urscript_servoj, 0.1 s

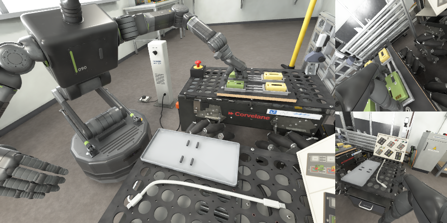R joints 39 51 17 118 86 -85 12, 518 -299 183, -9 45 -89, 94 32 7, 96, tips 15 -12 123, 21 106 124, 4 106 125, -13 107 122, -28 104 102. L joints 130 85 -120 100 53 -44 58, 584 517 58, 1 1 -100, -92 -39 -1, 62, tips 15 5 124, 15 -99 125, 6 -44 74, -10 -41 65, -21 -39 58. Torso joints 8. Base. Camera 904 -235 473, -62 52 -59, 70 70 -12
servoj([0.6755, 0.8893, 0.2980, 2.0657, 1.4955, -1.4893, 0.2126]) # right
rq_move(0) # right
set_thumb([0.015, -0.012, 0.123]) # right
set_index([0.021, 0.106, 0.124]) # right
set_middle([0.004, 0.106, 0.125]) # right
set_ring([-0.013, 0.107, 0.122]) # right
set_little([-0.028, 0.104, 0.102]) # right
servoj([2.2756, 1.4786, -2.1023, 1.7520, 0.9328, -0.7638, 1.0101]) # left
rq_move(92) # left
set_thumb([0.015, 0.005, 0.124]) # left
set_index([0.015, -0.099, 0.125]) # left
set_middle([0.006, -0.044, 0.074]) # left
set_ring([-0.010, -0.041, 0.065]) # left
set_little([-0.021, -0.039, 0.058]) # left
set_torso([0.008])
set_base([0.000, 0.000, 0.0000])

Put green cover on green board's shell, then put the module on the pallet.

servoj([2.2841, 1.4830, -2.0943, 1.7584, 0.9422, -0.7783, 0.9986]) # left
rq_move(90) # left
set_middle([0.007, -0.044, 0.073]) # left
set_ring([-0.010, -0.040, 0.066]) # left
set_little([-0.021, -0.039, 0.059]) # left
set_base([0.000, 0.000, -0.0002])
